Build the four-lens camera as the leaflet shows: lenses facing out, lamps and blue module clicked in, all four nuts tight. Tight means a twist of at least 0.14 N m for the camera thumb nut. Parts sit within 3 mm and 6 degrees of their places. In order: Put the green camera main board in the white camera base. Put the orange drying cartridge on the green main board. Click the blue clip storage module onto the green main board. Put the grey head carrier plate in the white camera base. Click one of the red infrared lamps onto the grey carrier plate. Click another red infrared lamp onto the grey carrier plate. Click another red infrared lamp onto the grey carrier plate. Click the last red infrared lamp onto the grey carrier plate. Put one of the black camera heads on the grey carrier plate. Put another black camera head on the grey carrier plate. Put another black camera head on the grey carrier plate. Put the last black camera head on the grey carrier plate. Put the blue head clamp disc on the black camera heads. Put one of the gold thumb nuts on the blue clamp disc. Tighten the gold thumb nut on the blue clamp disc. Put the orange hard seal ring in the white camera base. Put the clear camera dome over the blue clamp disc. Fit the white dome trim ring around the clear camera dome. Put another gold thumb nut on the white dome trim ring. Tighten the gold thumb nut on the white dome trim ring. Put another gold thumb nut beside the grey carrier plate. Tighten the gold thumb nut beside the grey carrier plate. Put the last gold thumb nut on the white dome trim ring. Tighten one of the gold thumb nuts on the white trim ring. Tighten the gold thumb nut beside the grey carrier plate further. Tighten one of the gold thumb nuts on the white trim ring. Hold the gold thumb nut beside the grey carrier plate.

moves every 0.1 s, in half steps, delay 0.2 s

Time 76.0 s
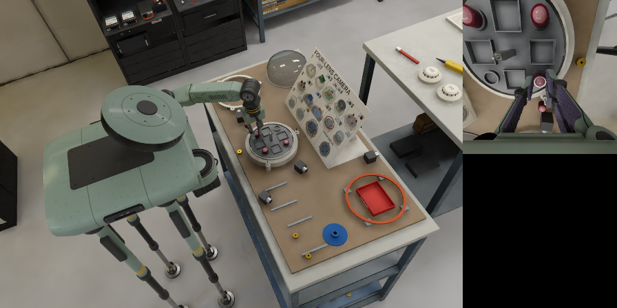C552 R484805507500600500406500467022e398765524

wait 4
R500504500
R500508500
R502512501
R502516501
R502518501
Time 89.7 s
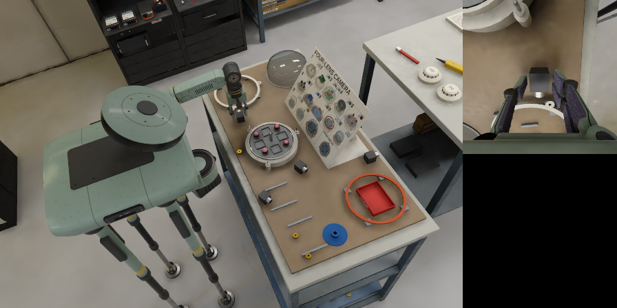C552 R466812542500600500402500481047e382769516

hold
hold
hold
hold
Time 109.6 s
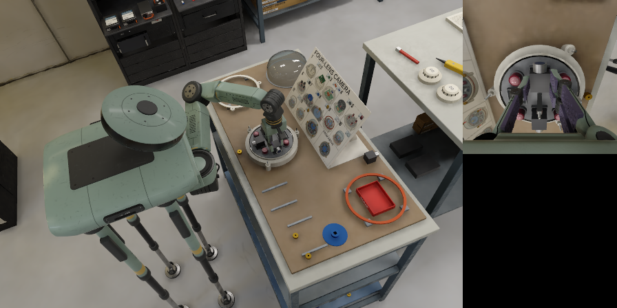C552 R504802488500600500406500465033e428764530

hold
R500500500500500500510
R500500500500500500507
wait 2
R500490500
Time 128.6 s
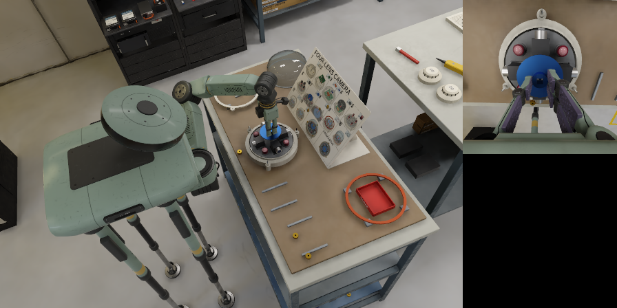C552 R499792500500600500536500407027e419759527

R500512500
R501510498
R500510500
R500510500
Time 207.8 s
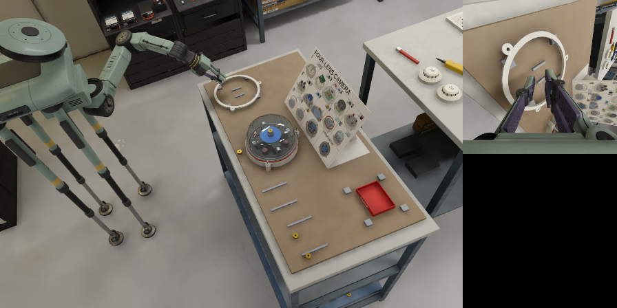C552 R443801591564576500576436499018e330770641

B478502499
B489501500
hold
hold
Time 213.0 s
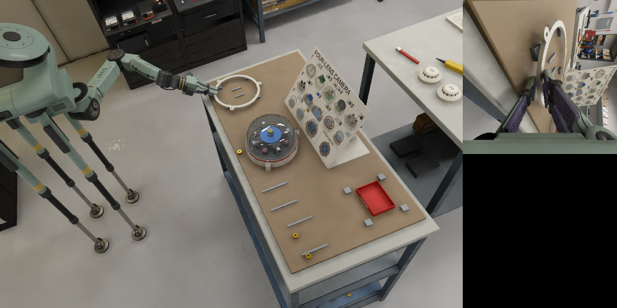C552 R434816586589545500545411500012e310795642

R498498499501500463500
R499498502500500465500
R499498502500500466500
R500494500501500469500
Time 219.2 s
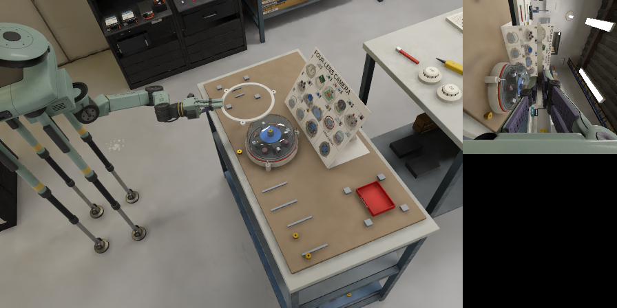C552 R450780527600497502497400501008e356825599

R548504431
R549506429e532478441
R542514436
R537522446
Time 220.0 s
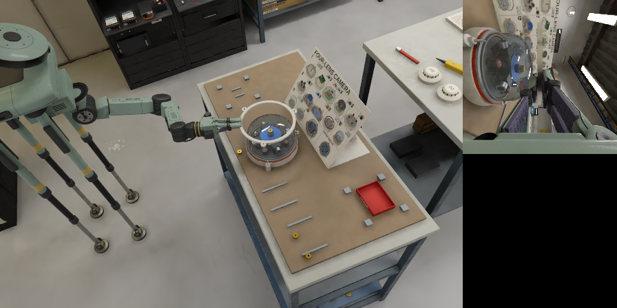C552 R468785500600497502497400501008e369819574

hold
R500500500501500498500
R500500500
hold
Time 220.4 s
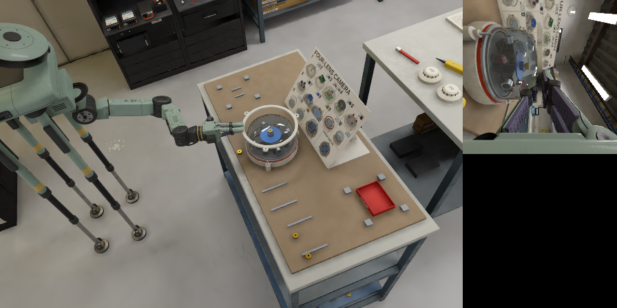C552 R469787499600497502497400500008e369820574

hold
R500504500
R502510501501500498500
R501520502
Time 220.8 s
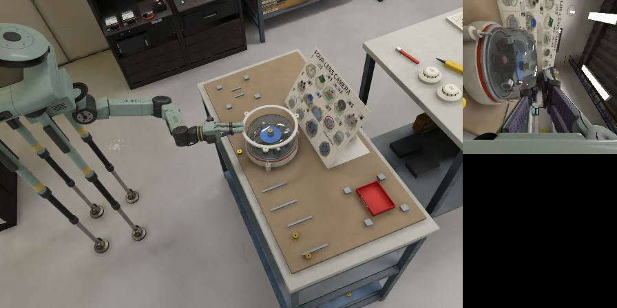C552 R469787499600496502496400500008e369820574

R501528502
R500530500
R500524500
R500516500
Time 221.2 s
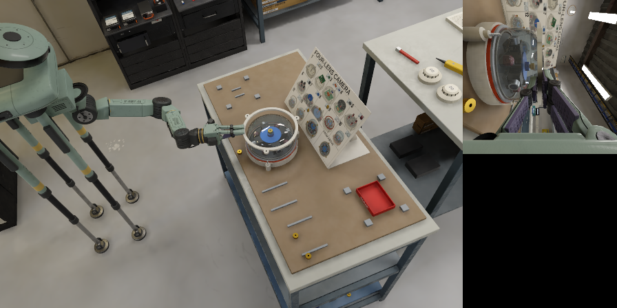C552 R470792499600496502496400500008e368822574

R500508500
R500504500
hold
hold
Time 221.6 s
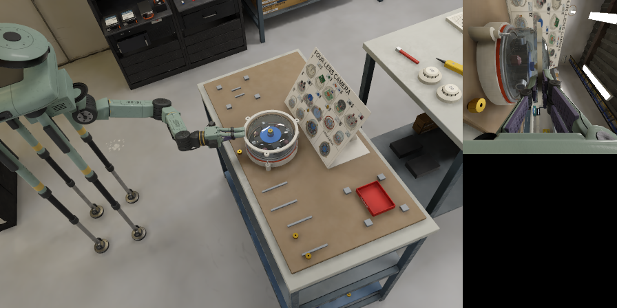C552 R470796499600496502496400500008e367825574

hold
R500500500
R500504500
R500510500
R499512502
R499512502
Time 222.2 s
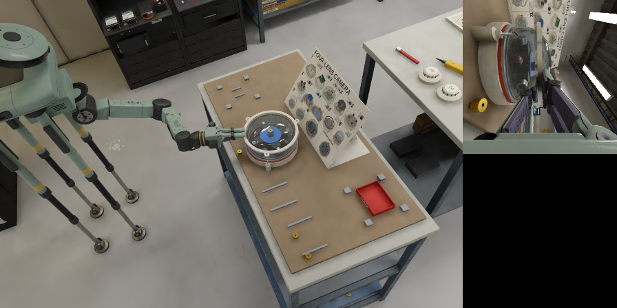C552 R470797499600496502496400500008e367825574

R500510500
R500510500e499498502
R500510500
R499510502
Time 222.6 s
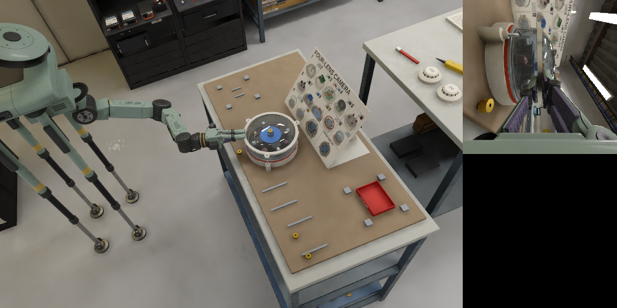C552 R470800499600496501496400500008e366826575

R500512500
R500510500
R501510498
R498512499
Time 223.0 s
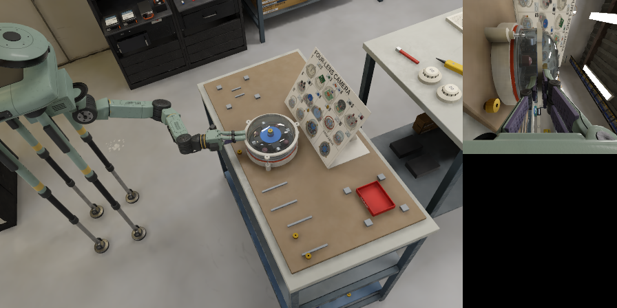C552 R470802500600496502496400500008e366827575

R498512499
R500510500
hold
R500502500
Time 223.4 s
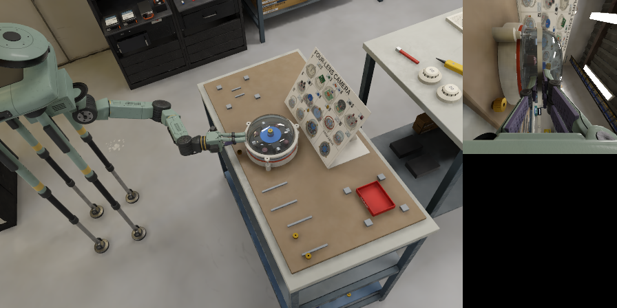C552 R470804499600496502496400500008e365829575

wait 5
R500502500
R500504500
R500508500
R500508500
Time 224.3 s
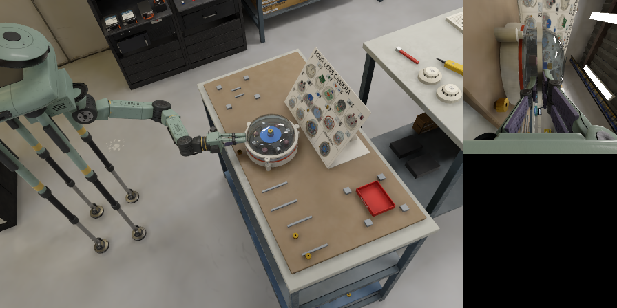C552 R470805499600496502496400500008e365829575

R500508500
R500508500
R500510500
R500510500
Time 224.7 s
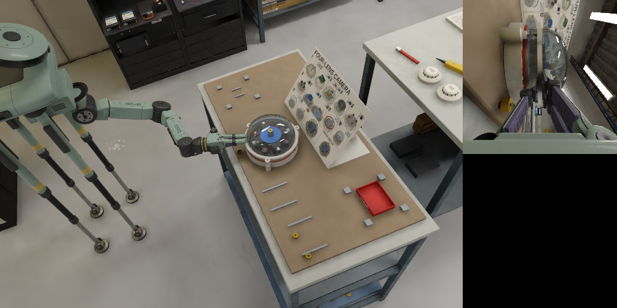C552 R470807499600496502496400500008e364830575

R500500500
hold
hold
hold
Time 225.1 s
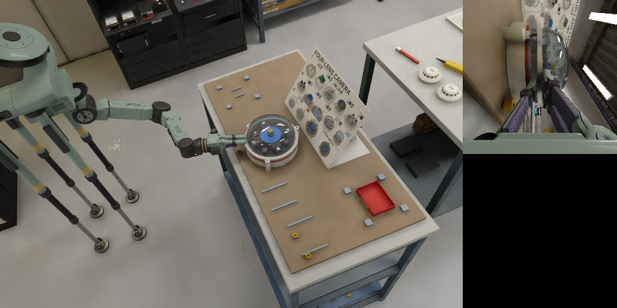C552 R470808499600496502496400500008e364830575

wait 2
R500496500501500498510
R498492499500500500507
R494492500
R492498500
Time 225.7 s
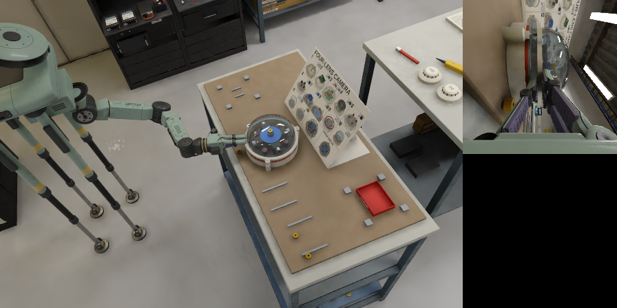C552 R470807499600496502496400500009e364830575

R490500499
R488498498
R492502500
R498506501
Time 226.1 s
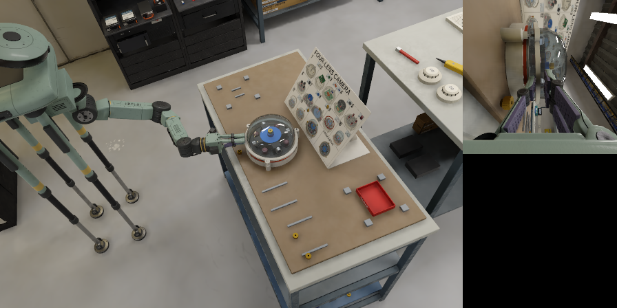C552 R468807499600496502496400500015e364830575

R500508500
R500508500
R496506501
R491504502
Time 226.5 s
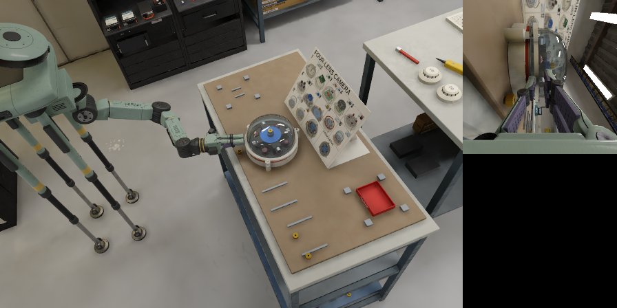C552 R467808499600496502496400500015e364831575

R484500499
R475496499500500500494
R452480500
R427464499500500500506
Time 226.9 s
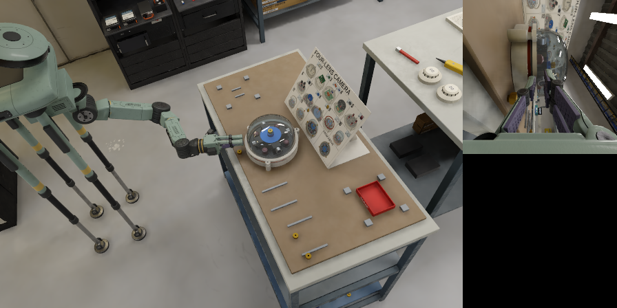C552 R465808499600496501496400500015e362833576

R426458496e498498512
R436460497500498500523e502492509
R448464499
R456468499500500500512
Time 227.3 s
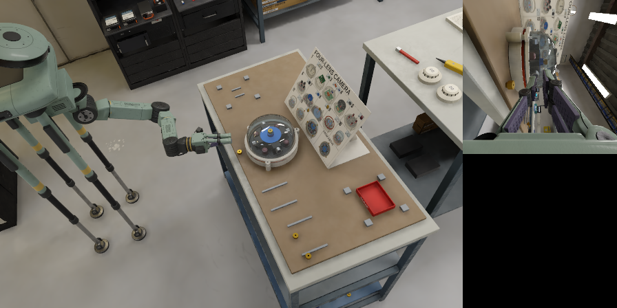C552 R452802499600496501496400500014e361834579

R469476499
R483486501
R494494500
R498498499
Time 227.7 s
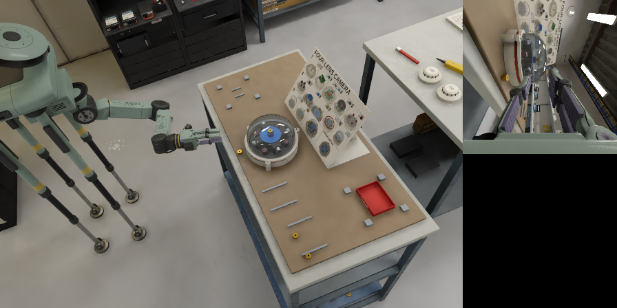C552 R443796499600496501496400500034e362833579

hold
hold
R492500506501500504500
R481498515499500510500
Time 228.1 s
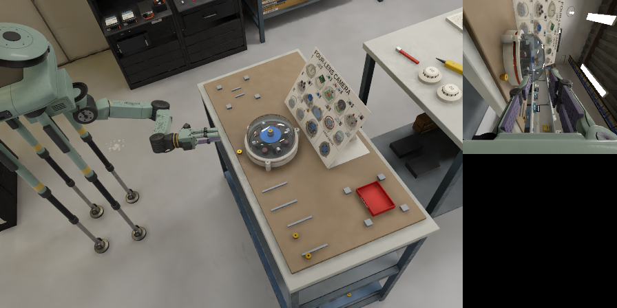C552 R442795499600496501496400500034e362832579

R462492530499500518500
R445490544500500529500
R431488554500502535500
R423488560501502540500e502480521
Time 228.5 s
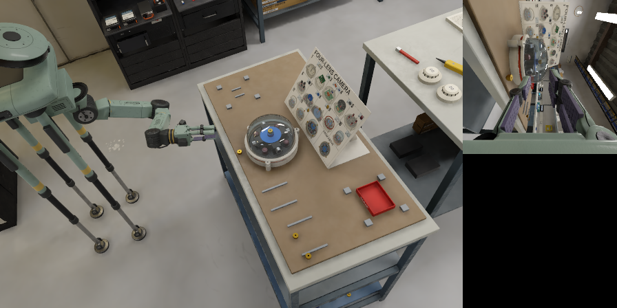C552 R436794503600506501506400500034e361833581

R415488568501500544500e507474519
R413488566499500544500e511464518
R421488560499500539500e511410560
R428490558500500535500e500360598
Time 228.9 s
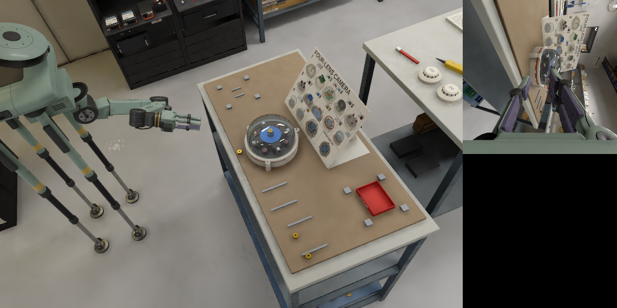C552 R417792518593538499538407500034e361828587

R428494560500498534500e480352609
R423500560500496535500e465380594
R415500566499494537500e455402580
R410502571499494537500e444420575
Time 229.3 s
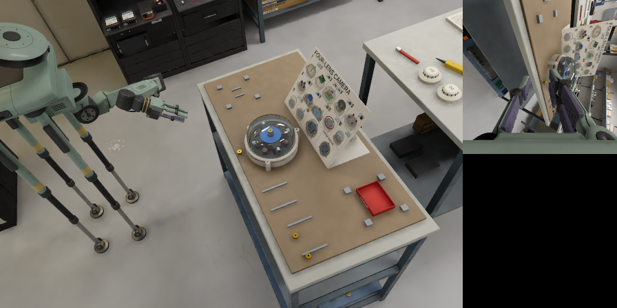C552 R403790529583556500556417500034e360807603

R410502571499494537500
R413504568500494535500e419428574
R413504568498494535500e394420581
R410502569497492537500e381426577
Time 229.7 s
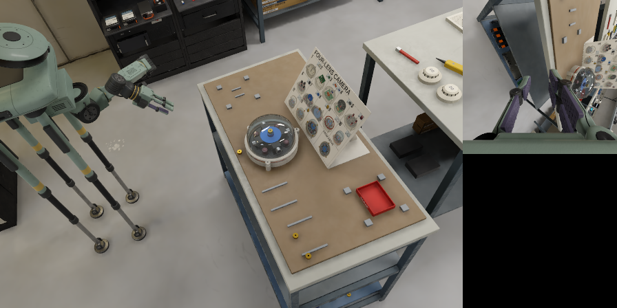C552 R383791545564577503576436503034e345787623

R407504572497492537500e366438570
R413506568496492534500e360446556
R414508564495492532500e351454545
R416508564495490532500e347458531
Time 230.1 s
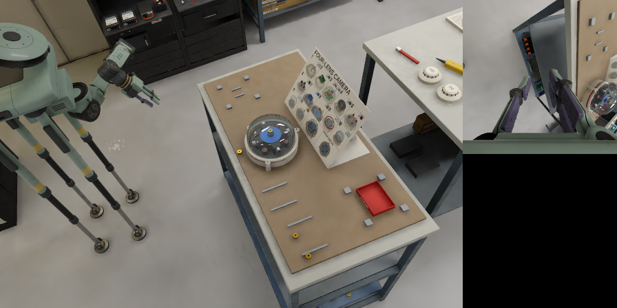C552 R366792558547588504588453508034e325776635

R414508564495490532500e343462515
R411510567494488534500e341468502
R413508568495488532500e343470486
R418508563495490530500e361476477
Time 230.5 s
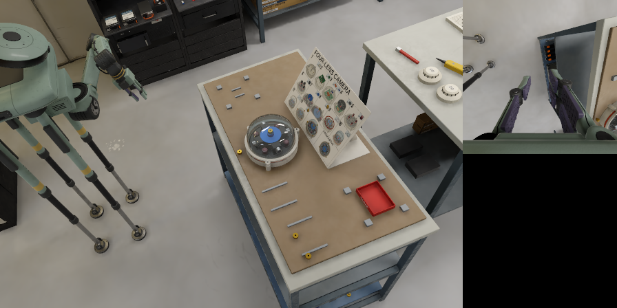C552 R345794573523597503596477517034e284766642

R428508553494490527500e383480471
R443506543496492522500e418490475
R459502532497494516500e447496482
R476502518499496510500e469492486
